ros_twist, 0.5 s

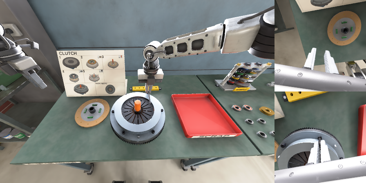R 476 -59 142, 0 0 -100, 4 -100 0, 5. L 419 419 233, 0 0 -100, -34 -94 0, 24. Base. Head 0 45. Camera 121 0 490, 71 0 -71, 0 -100 0

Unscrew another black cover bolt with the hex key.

right_twist: {linear: {x: 0.007, y: -0.009, z: -0.002}, angular: {x: 0.01, y: -0.01, z: 2.00}}
right_gripper: {position: 0.000}
left_twist: {linear: {x: 0.000, y: 0.000, z: 0.000}, angular: {x: 0.00, y: 0.00, z: 0.00}}
left_gripper: {position: 0.024}
cmd_vel: {linear: {x: 0.000, y: 0.000}, angular: {z: 0.000}}
head: {pan: 0.00, tilt: 0.00}
